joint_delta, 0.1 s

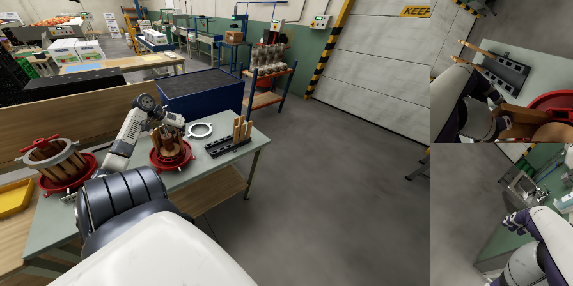R joints 112 67 -60 90 -96 106 -159, 491 -426 549, 0 0 -100, 100 0 0, 96, tips 15 -12 123, 21 106 124, 4 106 125, -13 107 122, -28 104 102. L joints -19 48 57 96 81 -91 -67, 347 615 172, 17 16 -97, -79 61 -4, 1, tips 15 -34 124, 16 -56 125, 7 -45 63, -10 -43 56, -22 -42 51. Torso joints 732. Head 50 43. Camera 104 63 649, 48 56 -68, 76 -65 0

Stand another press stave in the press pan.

L501500499500499499501499t501493498i501507498r500500500l500500500 E499500
